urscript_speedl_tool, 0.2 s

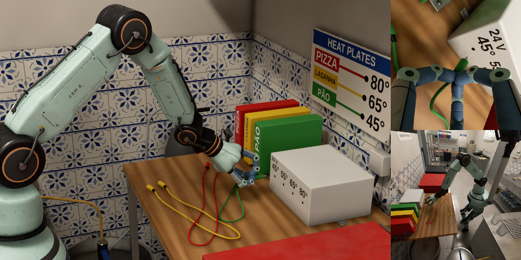R 161 757 1519, 72 67 17, 52 -36 -77, 1, tips 0 -10 133, 5 3 130, -8 7 133. Base. Camera 817, 0 37 93, 100 0 0

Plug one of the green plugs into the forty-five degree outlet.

speedl(in_tool([0.039, 0.014, 0.038, 0.00, -0.05, 0.05]), a=5)
rq_move(255)
set_thumb([0.000, 0.005, -0.005])
set_index([-0.010, -0.005, -0.010])
set_middle([0.005, -0.005, -0.010])
set_base([0.000, 0.000, 0.00])
